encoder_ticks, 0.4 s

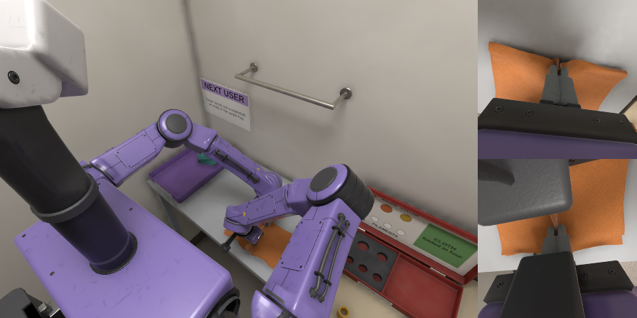R joints 105 1 45 111 53 59 -76, 393 -3 832, 29 -1 -96, -2 -100 0, 4. L joints 99 1 47 80 -54 -59 -97, 483 -6 830, 0 0 -100, -2 -100 0, 4. Torso joints 803. Base. Camera 34 -278 1638, 56 48 -68, 60 -80 -7
3244,2064,2562,3309,2650,2714,1181,4,3174,2058,2582,2961,1436,1374,946,4,803,0,0,2048

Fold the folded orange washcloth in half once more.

3335,2135,2550,3414,2678,2742,1164,2,3192,2025,2643,2938,1482,1336,941,0,803,0,0,2048
